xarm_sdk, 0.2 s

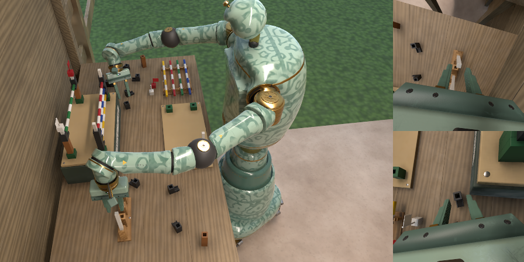R 605 -240 70, -14 49 -86, 96 28 0, 38. L 606 466 208, 0 11 -99, 100 0 0, 30. Base. Camera 422 1055 1188, -9 -67 -74, -99 14 0
right.set_servo_cartesian([604.9, -239.9, 69.8, 179.7, -30.7, 106.6])
right.set_gripper_position(293)
left.set_servo_cartesian([606.2, 465.8, 207.9, -180.0, -6.2, 89.8])
left.set_gripper_position(234)
base.move(0.0, 0.0, 0.0)

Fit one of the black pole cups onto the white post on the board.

right.set_servo_cartesian([604.5, -239.7, 70.2, 179.7, -30.7, 106.6])
left.set_servo_cartesian([606.3, 465.7, 207.8, -180.0, -6.2, 90.0])
base.move(0.2, -0.2, 0.0)
